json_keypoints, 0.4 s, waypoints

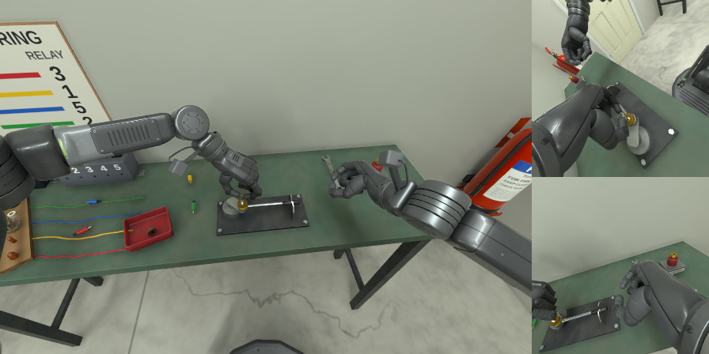R 455 -136 1001, 26 72 -64, 94 -34 0, 5, tips 17 33 106, 18 62 108, 7 44 74, -10 41 66, -21 39 59. L 450 72 948, 0 0 -100, 17 99 0, 2, tips 18 -34 106, 18 -57 108, 6 -45 63, -10 -43 56, -22 -42 51. Head 2 45. Camera 87 2 1404, 69 2 -72, 3 -100 0
{"right": {"points": [423.6, -222.5, 1078.7, 443.3, -132.0, 1001.4, 466.9, -140.6, 1001.4], "thumb": [17.5, 32.6, 106.3], "index": [17.9, 61.5, 107.9], "middle": [6.5, 43.8, 74.4], "ring": [-10.0, 40.6, 65.6], "little": [-21.4, 38.9, 59.2]}, "left": {"points": [449.4, 71.8, 1068.0, 451.6, 83.1, 948.0, 447.7, 61.0, 948.0], "thumb": [18.4, -33.8, 106.4], "index": [18.4, -57.5, 107.9], "middle": [6.5, -45.0, 62.7], "ring": [-9.8, -42.8, 55.7], "little": [-21.8, -41.5, 51.0]}, "head": [0.031, 0.779]}

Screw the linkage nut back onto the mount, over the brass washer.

{"right": {"points": [423.5, -222.5, 1078.7, 443.2, -132.0, 1001.4, 466.7, -140.5, 1001.4], "thumb": [17.4, 32.7, 106.3], "index": [18.2, 61.2, 107.2], "middle": [6.5, 43.9, 74.6], "ring": [-10.0, 40.6, 65.7], "little": [-21.3, 39.3, 59.1]}, "left": {"points": [449.3, 72.5, 1062.8, 451.0, 82.4, 942.8, 447.6, 62.7, 942.8], "thumb": [18.4, -43.8, 101.4], "index": [20.4, -47.5, 101.9], "middle": [6.5, -44.7, 63.3], "ring": [-9.9, -43.0, 55.3], "little": [-21.4, -41.3, 51.5]}, "head": [0.030, 0.778]}
